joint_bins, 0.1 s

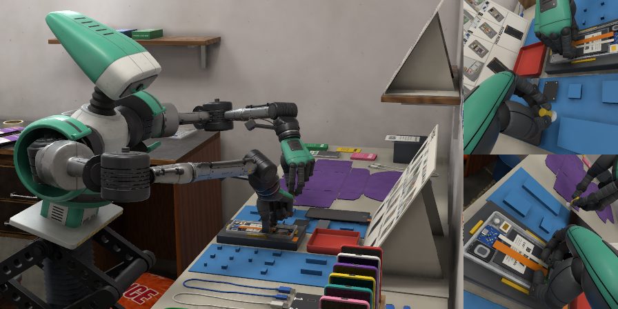R joints 113 36 -101 93 116 -51 -40, 543 -4 21, 4 1 -100, 4 100 1, 8, tips 17 31 107, 18 64 108, 6 43 74, -10 40 66, -22 39 59. L joints 95 60 -69 104 95 -65 -13, 562 164 74, 0 0 -100, -57 82 0, 4, tips 15 -36 125, 24 -55 126, 6 -56 125, -10 -43 56, -22 -42 51. Torso joints 130. Base. Camera 907 -1483 614, -29 92 -25, 96 29 -2

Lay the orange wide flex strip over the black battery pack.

129 128 128 129 128 127 129 16 128 128 128 128 128 128 128 128 128 128 128 128 128 128 128 128 128 128 128 128 128 128 0 128 128 128 128 128 128 128 128 128 128 128 128 128 128 128 128 128 128 128
